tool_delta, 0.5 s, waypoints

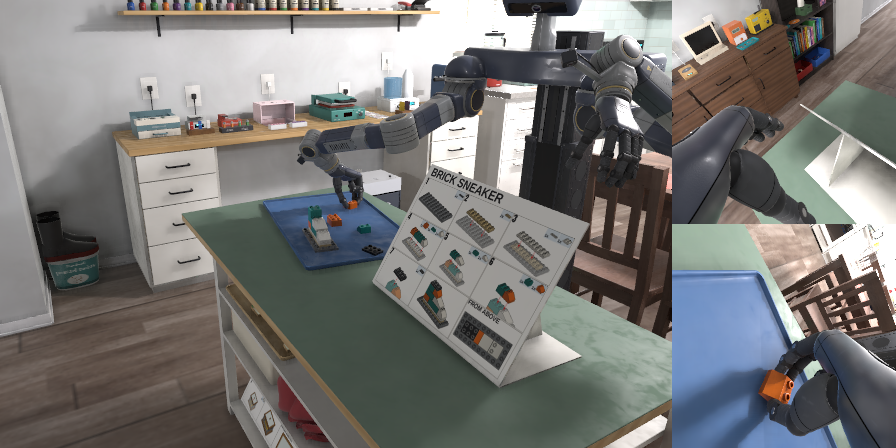R 42 547 1607, 21 96 -21, 72 0 70, 26, tips 15 28 123, 23 69 125, 6 68 124, -10 40 63, -21 39 57. L 449 254 923, -37 93 -7, -8 5 100, 96, tips 15 12 123, 21 -106 124, 4 -106 125, -13 -107 122, -28 -104 102. Base. Camera 569, 0 36 93, 100 1 0

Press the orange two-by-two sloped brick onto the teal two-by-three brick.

R475481452501513460485t504533486i498481494m499483493r500500495l500501496 L500500500500500500500 B500500500
